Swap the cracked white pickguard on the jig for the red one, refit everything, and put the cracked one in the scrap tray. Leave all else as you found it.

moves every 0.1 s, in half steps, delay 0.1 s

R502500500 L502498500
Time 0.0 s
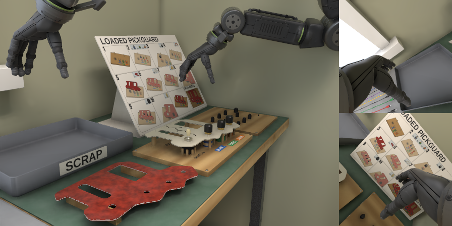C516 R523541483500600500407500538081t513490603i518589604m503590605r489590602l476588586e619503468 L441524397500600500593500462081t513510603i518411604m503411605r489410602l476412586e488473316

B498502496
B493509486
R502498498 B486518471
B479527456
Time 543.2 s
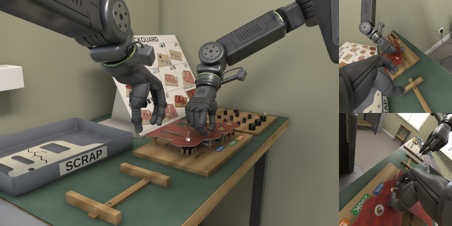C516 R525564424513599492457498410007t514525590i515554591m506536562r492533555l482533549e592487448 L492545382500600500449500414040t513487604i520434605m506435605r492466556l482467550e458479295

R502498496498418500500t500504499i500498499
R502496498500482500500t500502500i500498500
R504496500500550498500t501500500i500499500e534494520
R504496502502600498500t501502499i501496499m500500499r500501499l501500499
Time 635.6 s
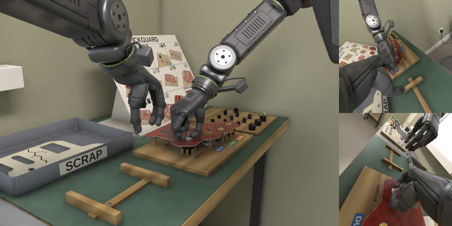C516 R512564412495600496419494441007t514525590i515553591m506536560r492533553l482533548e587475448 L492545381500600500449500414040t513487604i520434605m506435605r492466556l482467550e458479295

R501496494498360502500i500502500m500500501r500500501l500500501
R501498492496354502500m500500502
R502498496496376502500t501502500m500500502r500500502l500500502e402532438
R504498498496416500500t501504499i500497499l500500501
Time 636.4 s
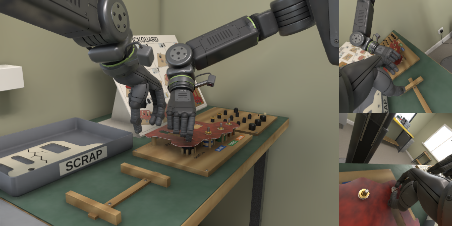C516 R512565412500600493495493400006t514525590i516552590m506536559r492534553l482533548e577493439 L492545382500600500449500414040t513487604i520434605m506435605r492466556l482467550e458479295

R509496507500640500500t502509497r500500498l500500498e583442551
R507498507498638500500t503509496i501493497m500500497r500500498e543404535
R503500506496624502500t502506498i500494498m500500499e479368504 Le500504502
R503500506496586504500t501501499i500498499m500500501r500500501
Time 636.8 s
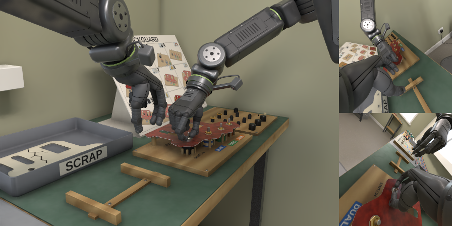C516 R513564412497600496437495422005t513527590i516553591m506536557r492534551l482533546e589485448 L492545382500600500449500414040t513487604i520434605m506435605r492466556l482467550e458479295

R504500504496540504500t500499500i500500499l500500501
R504498498498480502500t500498500i500501500e529550509
R508496497500432500500t500497501i500502500
R506496497500394500500e527630495
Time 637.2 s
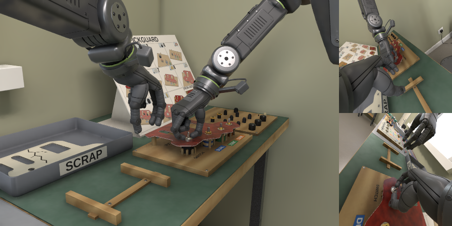C516 R512565413495600496418493443007t513525590i516553590m506536558r492534552l482533547e586473447 L492545382500600500449500414040t513487604i520434605m506435605r492466556l482467550e458479295

R503496494500372502500
R499498492498360502500t500499500i499502501m500500502r500500501l500500501e423570450
R501498492496354502500t502501500i499500501m500500505r499500504l500500503e390538434
R502498496496382502500e400516439
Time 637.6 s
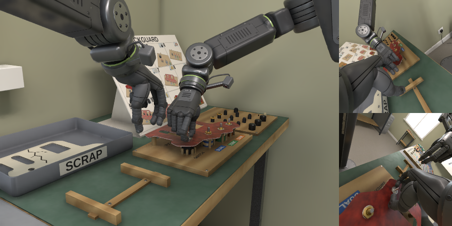C516 R512565412498600494470494405010t513523590i515556591m506536559r492533552l482533547e586491445 L492545382500600500449500414040t513487604i520434605m506435605r492466556l482467550e458479295

Rt501504499i500497499m500500502r500500501l500500501
R502496498498496500500t501507497i501494497m500500498r500500498l500500498
R502496496500562498500t500509496i501492496l501500498
R504496498502610498500t500505498i500497499m500500497r500500497l501500498e585478553
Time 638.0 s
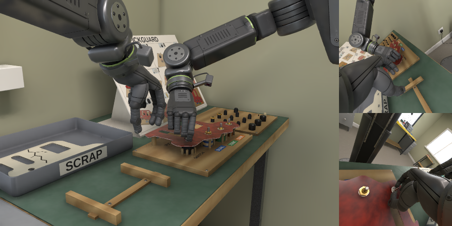C516 R512565412500600492504492400006t514526590i515553590m506536561r492533554l482533548e575493438 L492545382500600500449500414040t513487604i520434605m506435605r492466556l482467550e458479295

R510496503500634500500t501507498i500496499m500500497l501501498e600456561
R511496507500640500500i501495499r500500498l500500498e579432550
R508498505498638502500t504508497i501494498m500500497r500500498l500500498e523390527
R506500505498618502500t502504499i501496499m500500499r500500499l500500499e470366499 Le498496504
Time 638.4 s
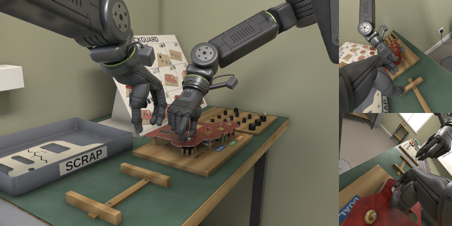C516 R513564413497600496442495419005t513527590i515553591m506536557r492533551l482533546e588487447 L492545382500600500449500414040t513487604i520434605m506435605r492466556l482467550e458479295

R502500502496578504500t500499500i500499499m500500501r500500501l500500501
R504500498t500499500i500500499m500500502
Rt500498500i499502500
R504498496t500497501i499503500
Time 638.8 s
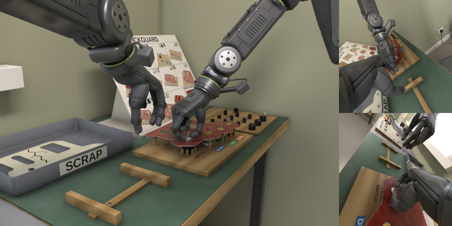C516 R512565413494600496414493449006t512526590i515553590m506536558r492533551l482533546e584471446 L492545382500600500449500414040t513487604i520434605m506435605r492466556l482467550e458479295

Rt500496501i500503500
Ri500503500m500500501r500500501
Rt501497500i499503501m500500502r500500502l500500501
Rm500500503
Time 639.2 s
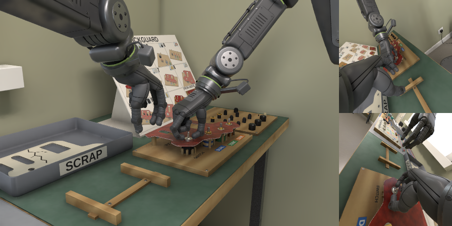C516 R512564413494600496413493451012t512522590i515557590m506536559r492533552l482533547e583469446 L492545382500600500448500414040t513487604i520434605m506435605r492466556l482467550e458479295

R500500496500484500500t502500500i500500501r500500502l500500501e525538513
R498500496502448500500m500500502l500500501e554600520
R500498498500410500500l500500501e551634511
R504498502500384502500r500501501l500500501
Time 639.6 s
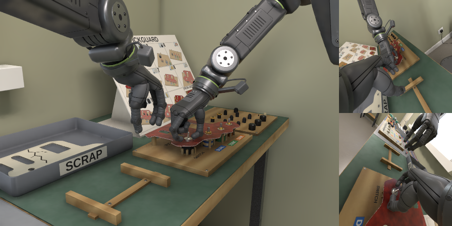C516 R512565412495600496420494440013t514521590i514557592m506536562r492533554l482533548e585474447 L492545382500600500449500414040t513487604i520434605m506435605r492466556l482467550e458479295

R506496503496386502500i500496500l501499502
R504496498496416504500i500495500
Rt500499500i500495500
Ri501495500
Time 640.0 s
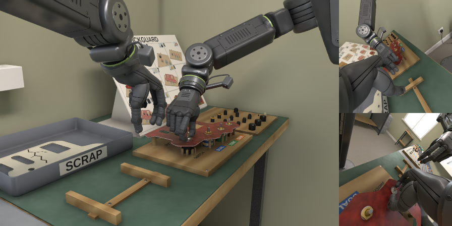C516 R512564412497600493463493407011t514521590i515553592m506536562r492534555l482532550e586491445 L492545382500600500449500414040t513487604i520434605m506435605r492466556l482467550e458479295

R504498498500494500500i501495500
Ri501495500
Rt500501500i500499499
Rt500505499i500496497m500500499r500500499l500501499
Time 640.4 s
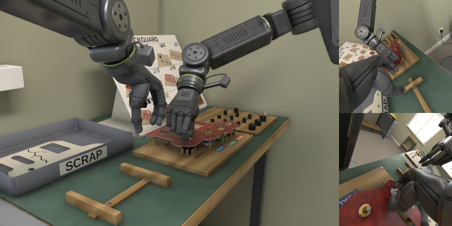C516 R512564412498600493468492406010t514520590i515550592m506536562r492534555l482532550e585492444 L492545382500600500449500414040t513487604i520434605m506435605r492466556l482467550e458479295

Rm500500498r500500498
Rt500504499i501495498m500500498r500500497l500500498
Rt500504499i501494498m500500498l500500498
R504500500t500504498i501493497m500500498r500500498l500500498
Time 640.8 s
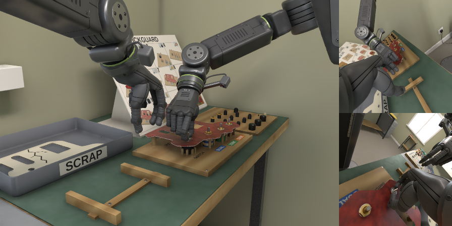C516 R512564412498600493467492406007t514524590i515550592m506536560r492534553l482533548e585492444 L492545382500600500449500414040t513487604i520434605m506435605r492466556l482467550e458479295

R504500500500508500500t501505498i502492496m500500497r500500498l500500498
R504500498500526500500t501505497i502491495l500501498e515490510
R504500500500544500500
R504500502500556500500t501507497i502490495m500501498r500501498l500501499
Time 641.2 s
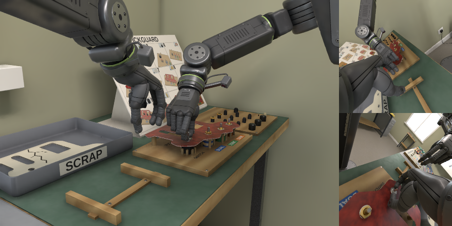C516 R512564412497600493461493408006t514524591i516550592m506536557r492534551l482534546e586491445 L492545382500600500449500414040t513487604i520434605m506435605r492466556l482467550e458479295

R504500502500562500500
R504500496500564500500t503508496i501489494m500500498l500501498e518450516
R506498499500566500500t503508496i500488493m500500498r499501498
R509500513498566502500
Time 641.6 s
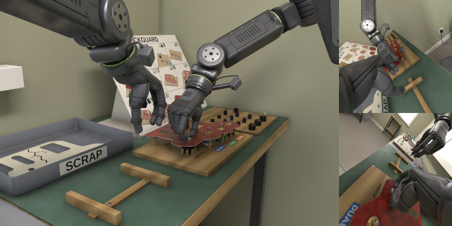C516 R512564412496600495434493425006t512525590i518550592m506537555r492535549l482535544e590487448 L492545382500600500449500414040t513487604i520434605m506435605r492466556l482467550e458479295

R508502521498562500500
R508502515498554500500
R510504505500544500500t505508496i496488493m500501499r500501499l500500499
R508502499500538502500i495487492e426414458
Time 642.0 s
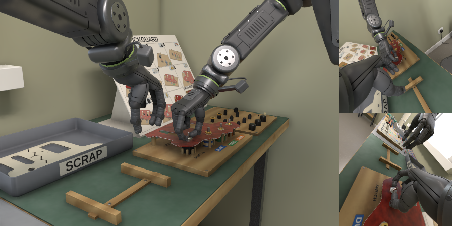C516 R512564413494600496414493449005t512526590i523550592m506537554r491536548l482535543e587475448 L492545381500600500449500414040t513487604i520434605m506435605r492466556l482467550e458479295

R509502495500538500500t506508496e443436464
R505502494500548500500t507508496i494487491e459462472
R502502500500548500500t509508496i497486491
R502502502500538500500
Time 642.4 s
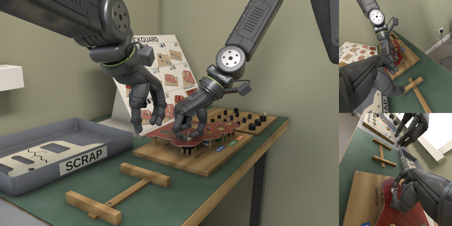C516 R512564413492600496406491468005t510526590i520551593m506538553r491536547l481535543e578463443 L492545382500600500448500414040t513487604i520434605m506435605r492466556l482467550e458479295

Rt506505498i498490495
Rt501501499i501498499
Rt500499500i502500500
Ri502501500
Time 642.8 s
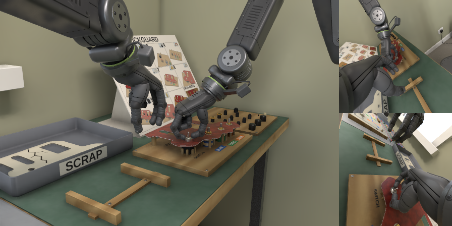C516 R512564413492600497402491480006t511526590i518551593m506538553r491536547l481535543e576462441 L492545382500600500449500414040t513487604i520434605m506435605r492466556l482467550e458479295

Rt499497500i501502500
Rt499497500i501504500
Rt501494501i499509500m500499504r500500502l500500501
Rt502497500i497506499m500498506r500498505l501498505
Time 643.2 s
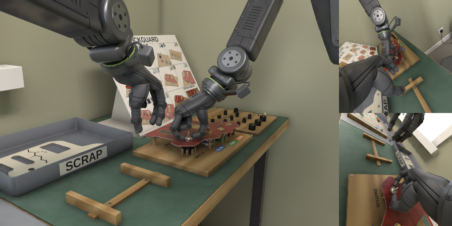C516 R512565413492600497402491481011t510523590i520554592m506538553r491536547l481535543e576462441 L492545382500600500449500414040t513487604i520434605m506435605r492466556l482467550e458479295

Rt503498500i496504499m500499506r500499503l500499503
Rt503500500m500500505r500499505l501499504
Ri498500500r500500503l501499503
Ri498499500m500500502r500500502l501499503
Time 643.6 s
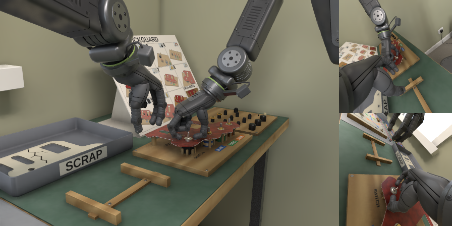C516 R512564413492600497402491481015t513520590i516560591m506536560r491535552l482533547e575462441 L492545382500600500449500414040t513487604i520434605m506435605r492466556l482467550e458479295

Rr500500502
Rl500500501
Rl500500501
Rm500500501r500499501
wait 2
R506498501502462498500t500501500i500499500
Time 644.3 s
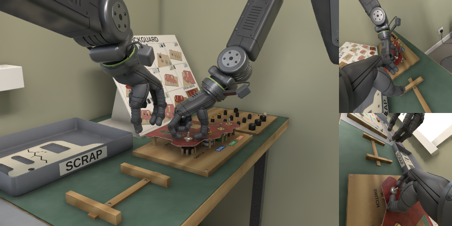C516 R512564413492600497402491481015t514520590i514559591m506536562r492534555l482533550e575462441 L492545382500600500449500414040t513487604i520434605m506435605r492466556l482467550e458479295

R508498503502422500500t500503499i500497499
R506498499504390500500t500501500i500499500e591618554 Le500500502
R506496499504378500500
R506500503504374500500e531634507
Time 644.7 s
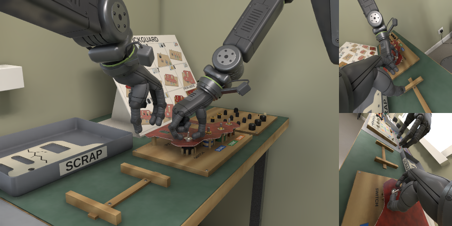C516 R512564411493600494413491452012t514522590i514557591m506536563r492534556l482533550e582469445 L492545382500600500449500414040t513487604i520434605m506435605r492466556l482467550e458479295

R503502506504378500500t500499500i500498500
R504500502500408502500i500495500
hold
R504498498498476500500i500495500
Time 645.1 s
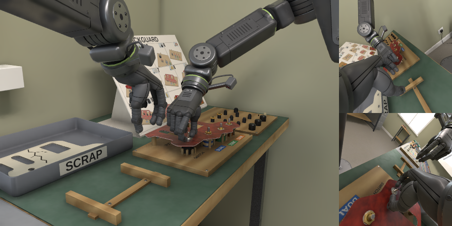C516 R512564412497600494458493410013t514520590i514555591m506536563r492534556l482533550e585486445 L492545382500600500449500414040t513487604i520434605m506435605r492466556l482467550e458479295

R504498498i500495500
Ri501495500
Ri500499500
Rt500503499i500497498m500500499
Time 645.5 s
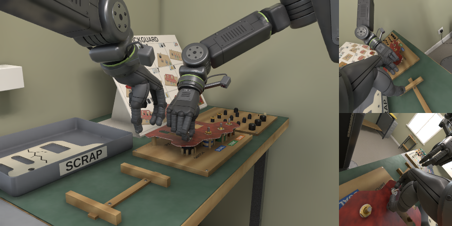C516 R512564412498600493467492406011t514520590i515550592m506536563r492534556l482533550e583488444 L492545382500600500449500414040t513487604i520434605m506435605r492466556l482467550e458479295

Rt500507498i501494496m500500498r500500498l500500498
Rt501511496i502491494m500500497l501500498
Rt501509497i502490494r500500497l501500498
Rt501510497i502488494m500500497l501500498
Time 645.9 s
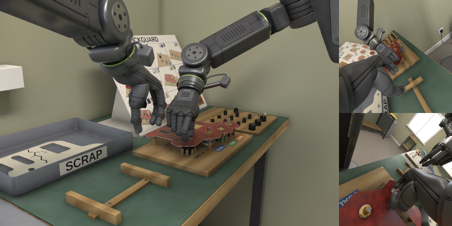C516 R512564412498600493467492406007t514524590i515550592m506536561r492534554l482533549e583488444 L492545382500600500449500414040t513487604i520434605m506435605r492466556l482467550e458479295

R504498500500504500500r500500498
R504500500500520500500i503487493m500500497r500500498l500500498
R504500500500538500500r500500498l500500498
R504500500500554500500e526478517
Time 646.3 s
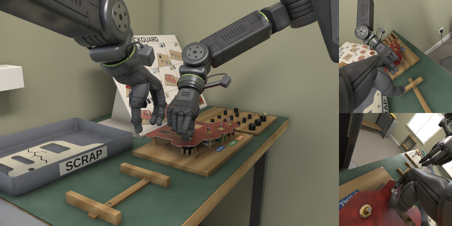C516 R512564412498600493465493406006t514525591i515550593m506537557r492534552l483533547e584488445 L492545382500600500449500414040t513487604i520434605m506435605r492466556l482467550e458479295

R504500502500562502500t503509495m500500497r500500498l500501498
R504500502500566502500
R504500500500566502500e503444508
R504502502500568500500m500501499r500501498l500501499
